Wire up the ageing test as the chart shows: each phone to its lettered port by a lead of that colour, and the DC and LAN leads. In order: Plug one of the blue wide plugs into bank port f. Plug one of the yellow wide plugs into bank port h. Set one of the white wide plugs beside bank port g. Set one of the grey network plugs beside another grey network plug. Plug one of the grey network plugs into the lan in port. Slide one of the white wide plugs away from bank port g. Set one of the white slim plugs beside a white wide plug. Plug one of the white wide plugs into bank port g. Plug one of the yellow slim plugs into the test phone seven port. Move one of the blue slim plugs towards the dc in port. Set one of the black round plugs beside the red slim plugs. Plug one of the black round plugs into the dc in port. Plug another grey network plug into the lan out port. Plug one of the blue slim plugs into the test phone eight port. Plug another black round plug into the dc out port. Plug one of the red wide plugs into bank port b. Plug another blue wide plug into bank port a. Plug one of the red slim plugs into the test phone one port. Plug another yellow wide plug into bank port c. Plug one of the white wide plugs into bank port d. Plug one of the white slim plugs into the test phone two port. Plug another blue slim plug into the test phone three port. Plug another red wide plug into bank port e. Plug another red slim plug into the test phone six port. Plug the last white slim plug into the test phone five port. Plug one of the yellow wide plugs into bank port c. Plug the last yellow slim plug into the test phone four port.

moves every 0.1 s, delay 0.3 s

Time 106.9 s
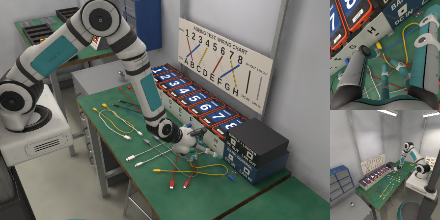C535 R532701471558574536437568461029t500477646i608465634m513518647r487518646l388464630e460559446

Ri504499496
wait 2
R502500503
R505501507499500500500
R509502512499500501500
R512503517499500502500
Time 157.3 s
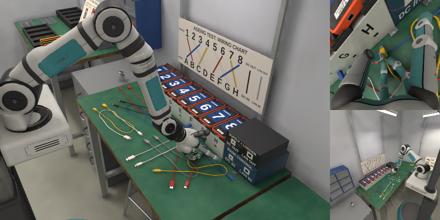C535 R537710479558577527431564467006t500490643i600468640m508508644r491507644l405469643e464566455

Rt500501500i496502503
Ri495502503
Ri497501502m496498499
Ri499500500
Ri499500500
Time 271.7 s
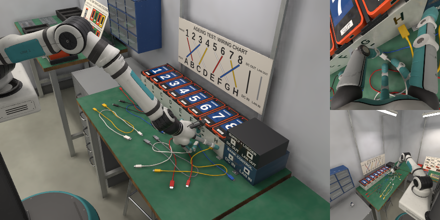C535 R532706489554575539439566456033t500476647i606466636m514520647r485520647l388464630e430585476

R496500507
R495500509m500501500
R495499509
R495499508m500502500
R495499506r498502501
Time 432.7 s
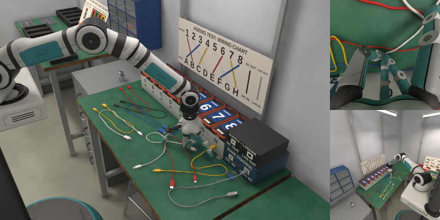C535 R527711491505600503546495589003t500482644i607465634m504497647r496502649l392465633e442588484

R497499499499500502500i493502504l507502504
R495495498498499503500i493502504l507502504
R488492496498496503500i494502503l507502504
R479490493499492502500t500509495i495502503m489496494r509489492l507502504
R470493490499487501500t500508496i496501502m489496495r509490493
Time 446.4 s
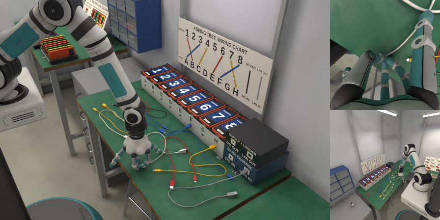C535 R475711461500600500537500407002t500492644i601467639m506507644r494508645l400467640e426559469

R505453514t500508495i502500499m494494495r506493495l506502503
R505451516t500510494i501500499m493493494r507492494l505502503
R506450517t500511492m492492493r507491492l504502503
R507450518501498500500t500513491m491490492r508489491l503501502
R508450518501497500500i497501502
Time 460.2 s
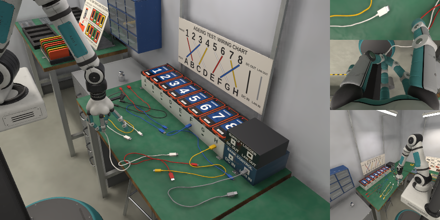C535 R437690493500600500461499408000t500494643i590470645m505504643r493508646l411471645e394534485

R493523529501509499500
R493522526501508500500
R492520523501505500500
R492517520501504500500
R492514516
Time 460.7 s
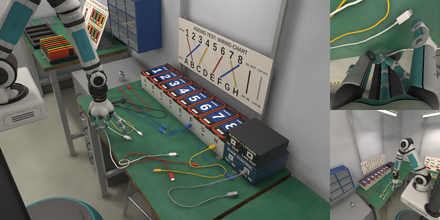C535 R433703509500600499445499416000t500494643i590470645m505504643r493508646l411471645e405542497

R493511513
R495507509500501500500
R497503504
R498503502501500500500
hold
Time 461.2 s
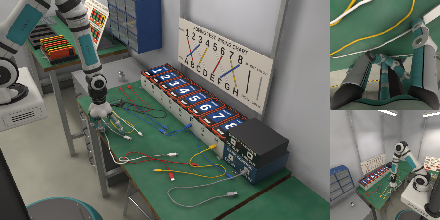C535 R430711519500600499441499419000t500493643i590470645m505504643r494509645l411471645e410549508

R499502500
hold
hold
R497502502500499500500
R496501505500498500500
R494501508500497500500
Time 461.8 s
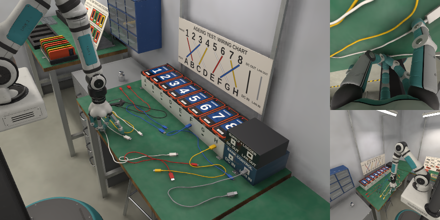C535 R429711520500600500441500419000t500493643i590470645m506503643r496510645l411471645e410549509

R493501511
R493502510
R495502506
R497502503t500506496i506498497m496499498r503492495l494498497
Rt500495501i516495490m501507502r497500499l484495490
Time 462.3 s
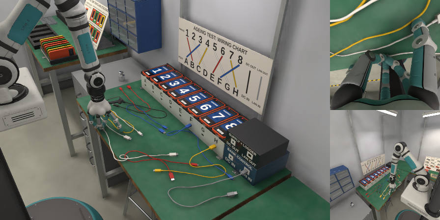C535 R427711524500600499443499418000t500493643i590470645m506503642r496510645l411471645e409549511

Rt500487504i516495489m505512504r493506502l483495489
Rt500487504i512496491m506514505r493507502l487496491
Ri510497491m507515506r494506502l489497491
Ri507498494m507516507r497503501
Rm508516507
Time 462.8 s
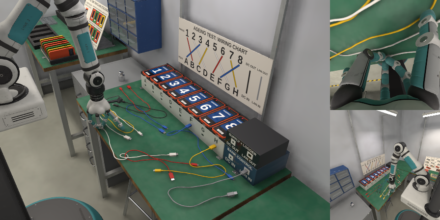C535 R426712525500600500443500418006t500488644i602467638m507505642r493511645l398467638e408550513

R499500497500499500500m509517508l498499498
R499497497m510517508
R499492497t500498500m511518508r499501500
R499485498m507511504r499502500
R499478498m498496498
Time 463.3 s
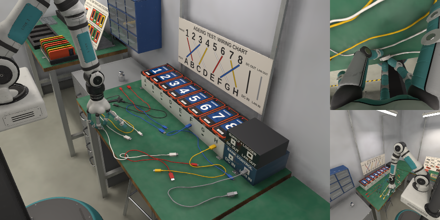C535 R427711526500600500444500417022t500480647i613463629m509514644r488516647l387464629e408549513

R499480499t500499500m496492497r499501500
R500486499t500499500m496492497
hold
R500498499
hold
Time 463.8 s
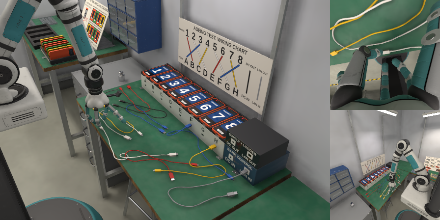C535 R426703525500600500444500417031t500478647i613463629m515522648r487518647l387463629e402543509

hold
hold
R505495496
R511489494
R519482491
R524478489
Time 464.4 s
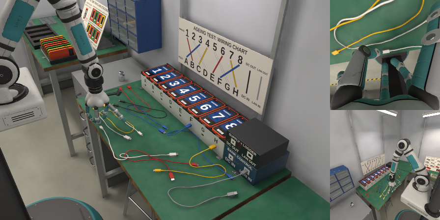C535 R426702525500600500444500417030t500477647i613463629m514519647r487518647l387463629e401542508

R522481491
R515487493
R507493496
hold
hold
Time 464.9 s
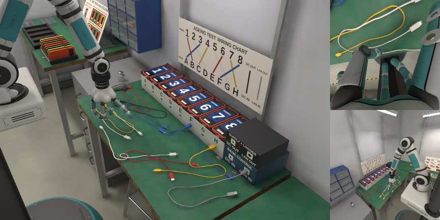C535 R435694522500600500444500417030t500477647i613463629m514519647r487518647l387463629e398539501

hold
hold
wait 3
B500504500
B500516500
B499531500
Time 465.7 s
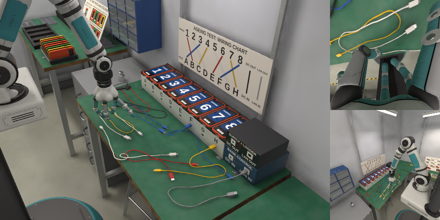C535 R438692521500600500444500417030t500477647i613463629m514519647r487518647l387463629e398538500

B499541500
B499542500
B500535500
B500520500
hold
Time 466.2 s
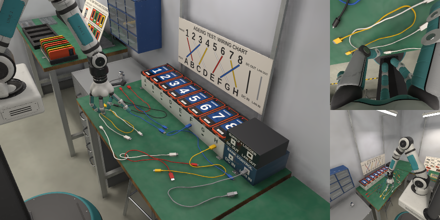C535 R430692532500600500444500417030t500477647i613463629m514519647r487518647l387463629e392538509

hold
hold
hold
hold
hold
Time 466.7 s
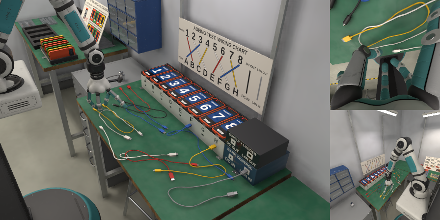C535 R427692538500600500444500417030t500477647i613463629m514519647r487518647l387463629e387538517

hold
hold
R505500494502502499500
R512501489504504499500
R522502481506508498500
R530503475508511497500
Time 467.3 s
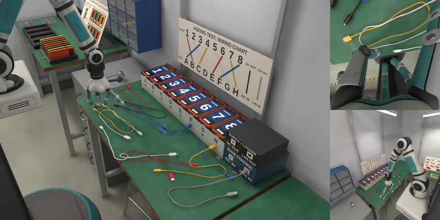C535 R427692538500600500444500417030t500477647i613463629m514519647r487518647l387463629e387538518

R536504470510513496500
R537505469510514495500r499501500
R537505468509515495500
R537504469508515495500
R537504469507514494500
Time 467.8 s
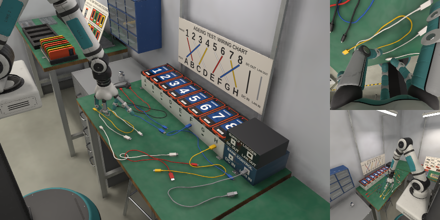C535 R440694529505599512432512428030t500477647i613463629m514519647r487518647l387463629e393540509

R536505470507514493500
R535505470506513492500
R535505470505512491500t500499500m501501500
R535504471503511490500
R535504471502510490500
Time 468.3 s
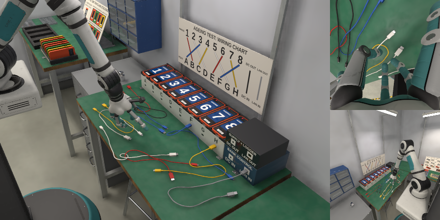C535 R461697512519595524417529452031t500477647i613463629m514519647r486519647l387463629e403546497

R535505472501510490500
R536505472500510490500
R536504471499510490500
R536504471499510489500
R535505472499511489500
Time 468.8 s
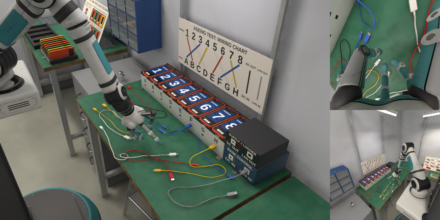C535 R481700496540589523415545471032t500476647i613463629m514520647r486519647l387463629e410553488

R534505474499511489500
R526503480499508491500
R516501487499505494500
R508499494499503496500
hold
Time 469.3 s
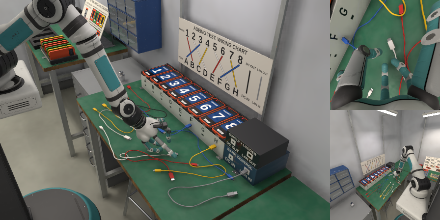C535 R501703481559580513421560487032t500476647i613463629m514520647r486519647l387463629e417563482

hold
hold
hold
hold
R499498502
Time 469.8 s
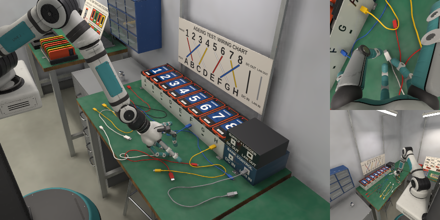C535 R505704477564576509424564490032t500476647i613463629m514520647r486519647l387463629e419566481

hold
hold
hold
R499505501500502500500
R500511503500503500500
R501513503
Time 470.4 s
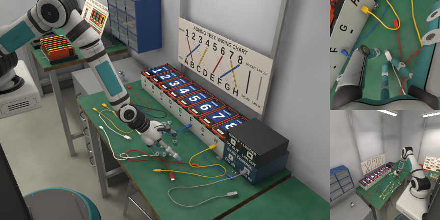C535 R505703478564576509424564490032t500476647i613463629m514520647r486519647l387463629e419565482

R500511501t500502500m499498500r501499500
R498506500t500503499i499500501m498498499r502498499l501500501
R498502500t500506497i496501504m497496498r503496498l505502505
R498501500t500502500i501500500m498498500r501498500l501500500
R498501500t500501500i501500500m499500500
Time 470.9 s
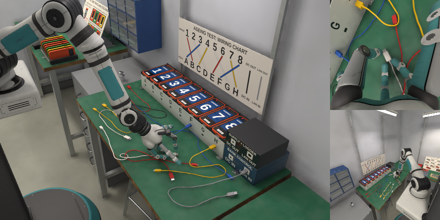C535 R506709478564577507424564492031t500477647i613463629m514519647r486519647l387463629e422569482

R498501500t500503499i499500501m498498499r501498499l501500500
R498501500t500501501i501500499m499499501r501499501l497499497
R497501500t500503501m498498501r502498501
R497501500m498498501
R497502500t500504501m497498501r503497501
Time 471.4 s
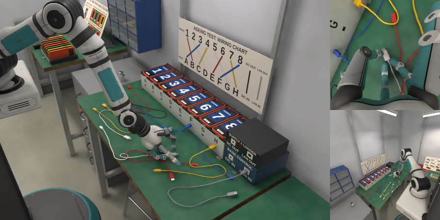C535 R505710478564576507424564492022t500482645i612464630m511515645r488515645l393465634e422570482

R498502499t500502499m499500500r502500500
R498502499t500505497i499500500m497498498r504498498l498500498
R498502500t500506497i496501503m497498498r504498498l502501502
R497502500t500506497i494502505m496497498r504497498l504502504
Rt500504498i495502504l505502504
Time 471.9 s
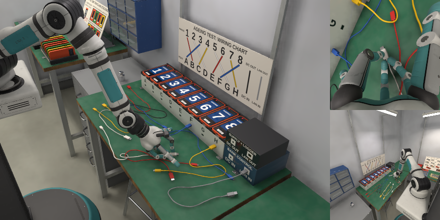C535 R504711478564577507424564492012t500486646i611464631m509510645r491510646l391464633e422570482

Ri497501502l505502504
R499500500t500501500i498500501l504501503
Rt500500501m498501500r502501500l504501502
Rm497501500r503501500l502500501
Rt500501500i503499498m497500500r503500500l502500501
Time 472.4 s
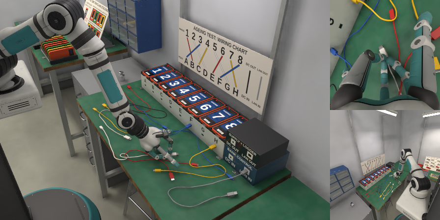C535 R504712478564577507424564492002t500492643i599468641m508506644r492506644l397467638e423571482

Rr503500499l505502503
Rt500502499l505502503
Rm496500499r504500499
Rl504501502
hold
Rl503501501
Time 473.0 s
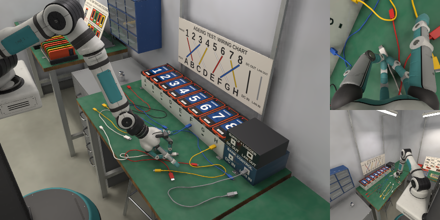C535 R504712478564577507424564492001t500493643i597468642m508506644r492506644l404469642e423571482

Rl503501501
Rl503501501
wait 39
R499498500
R499495500
R500492500
R500489500
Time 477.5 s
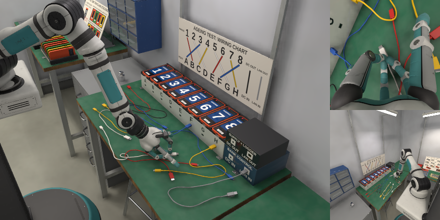C535 R504712478564577507424564492001t500493643i598468641m508506644r493505644l411471645e423571482

R499488500
R499488500
R499490500
hold
hold
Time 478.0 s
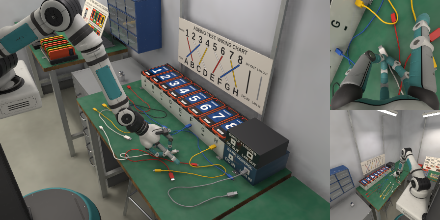C535 R504708478564576507424564492001t500493643i598468641m507506644r493506644l411471645e421568482

hold
hold
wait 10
R501498501500499500500
R505498503500497500500
R510498506500493500500
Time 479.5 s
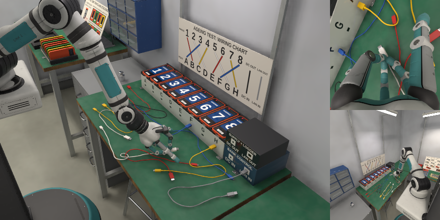C535 R504706478564577507424564492001t500493643i598468641m507506644r493506644l411471645e420566482

R513497508500491500500
R515496508500490500500
R516496509500489499500
R516497509501488499500
R516497510501488499500
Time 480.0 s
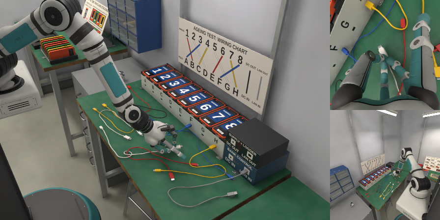C535 R509705481563577514425564484001t500493643i598468641m507506644r493506644l411471645e421568482

R517496509501488499500
R517496509500488498500
R515497509500489498500
R515497510501491499500
R512497508501494499500
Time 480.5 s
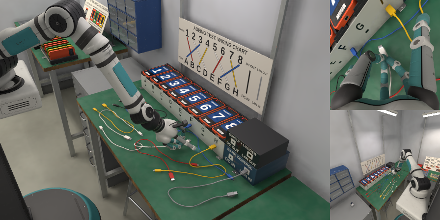C535 R519704486559576528431566468001t500493643i598468641m507507644r493506644l411471645e423573481

R508498505
R503499503
hold
hold
hold
